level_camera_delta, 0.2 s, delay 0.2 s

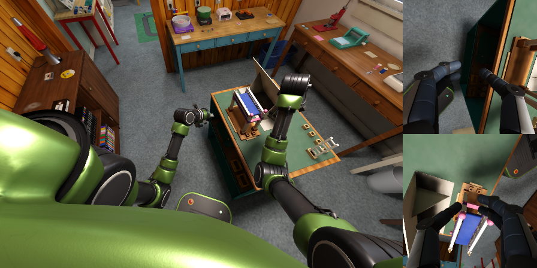R 369 563 430, -1 100 0, -76 -1 -65, 28, tips 0 -23 145, 12 22 146, -12 22 146. L 19 694 475, 14 93 35, 89 -26 36, 34, tips 0 26 146, 12 -25 146, -12 -25 146. Base. Camera 835, 0 87 49, 100 0 0

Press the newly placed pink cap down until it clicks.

R607506461500516499501t500500500i500500500m500500500 L500500500500500500499t500500500i500500500m500500500 B500500500
